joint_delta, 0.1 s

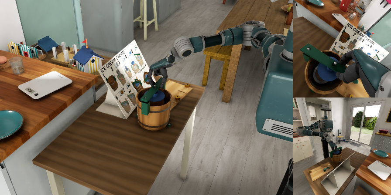R joints 68 68 -79 110 55 -54 52, 553 -245 197, -1 11 -99, 100 1 -1, 26, tips 16 24 124, 24 65 125, 5 65 125, -10 43 56, -22 41 51. Torso joints 761. Base. Camera 137 805 890, 34 -75 -56, -91 -42 2

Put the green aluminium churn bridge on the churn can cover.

R494500499497495507502485t503529491i498486496m500487495r500500500l500500500 B500500500
